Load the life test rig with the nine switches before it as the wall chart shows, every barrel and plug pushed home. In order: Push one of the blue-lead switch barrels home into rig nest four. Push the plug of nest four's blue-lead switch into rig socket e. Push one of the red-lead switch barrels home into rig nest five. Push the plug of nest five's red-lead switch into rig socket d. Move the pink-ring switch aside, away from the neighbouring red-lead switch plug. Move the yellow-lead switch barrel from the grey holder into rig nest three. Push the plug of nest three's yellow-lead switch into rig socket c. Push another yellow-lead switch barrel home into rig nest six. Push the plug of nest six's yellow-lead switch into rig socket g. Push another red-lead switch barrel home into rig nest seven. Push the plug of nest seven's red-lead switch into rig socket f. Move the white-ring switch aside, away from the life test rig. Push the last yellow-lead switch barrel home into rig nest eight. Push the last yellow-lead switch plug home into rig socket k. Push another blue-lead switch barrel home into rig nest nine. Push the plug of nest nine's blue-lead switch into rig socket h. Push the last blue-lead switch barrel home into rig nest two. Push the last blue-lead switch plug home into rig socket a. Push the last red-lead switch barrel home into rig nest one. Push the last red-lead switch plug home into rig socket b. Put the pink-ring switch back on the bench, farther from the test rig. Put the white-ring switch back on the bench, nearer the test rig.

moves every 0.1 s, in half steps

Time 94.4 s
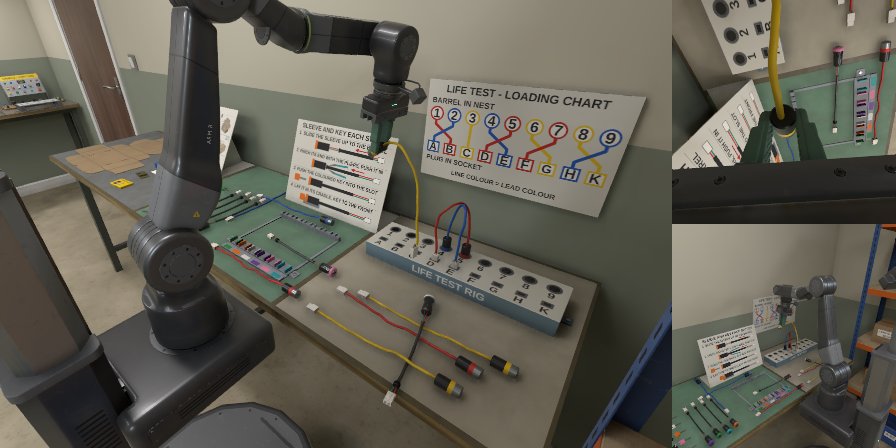C530 R529569456492599509425500434022e455489406

R585434483480488480500
R578438480484480482500
R574444480486472485500
R568450481489464487500
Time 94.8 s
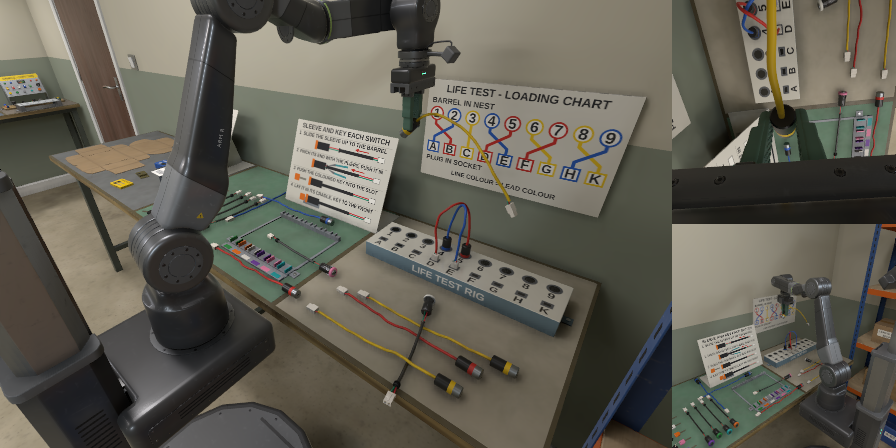C530 R546555452505600497435501424022e462492410

R563460485493460491500
R555478490497464494500
R548498495500470496500
R538516502500476498500
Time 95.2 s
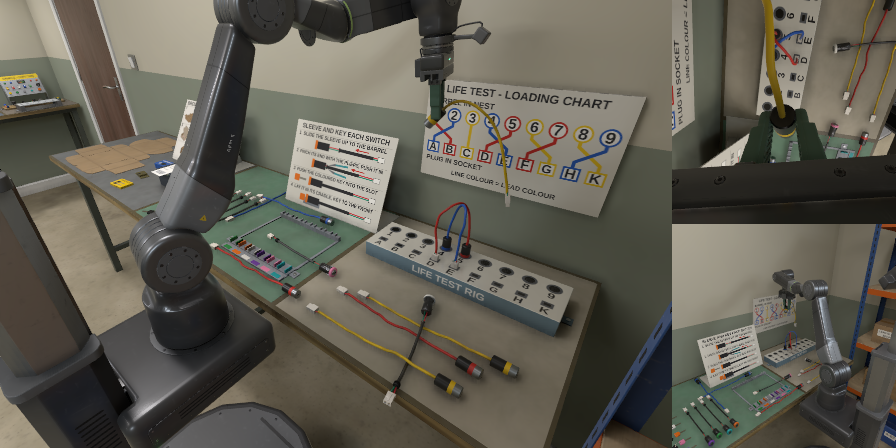C530 R559550450511599496457501410022e469496413

R529534507500482500500
R520556514502488504500
R510578521503492506500
R507598525503496506500
